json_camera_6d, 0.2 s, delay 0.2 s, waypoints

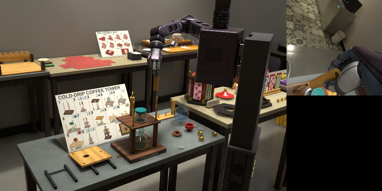R 63 -107 1408, -4 94 33, -16 32 -94, 17, tips 13 23 104, 20 53 105, 5 53 105, -8 33 52, -18 32 46. Base. Camera 777, 3 -94 -33
{"arm": {"position": [0.063, -0.107, 1.408], "rotation": [0.987, 0.086, -0.138, -0.158, 0.317, -0.935], "gripper": 0.017, "thumb": [0.013, 0.023, 0.104], "index": [0.020, 0.053, 0.105], "middle": [0.005, 0.053, 0.105], "ring": [-0.008, 0.033, 0.052], "little": [-0.018, 0.032, 0.046]}, "base": [0.000, 0.000, 0.000]}

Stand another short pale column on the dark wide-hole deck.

{"arm": {"position": [0.061, -0.089, 1.403], "rotation": [0.995, 0.066, -0.081, -0.098, 0.320, -0.942], "gripper": 0.003, "thumb": [0.014, 0.032, 0.103], "index": [0.019, 0.049, 0.105], "middle": [0.006, 0.047, 0.104], "ring": [-0.008, 0.033, 0.052], "little": [-0.017, 0.032, 0.046]}, "base": [0.000, 0.000, 0.000]}
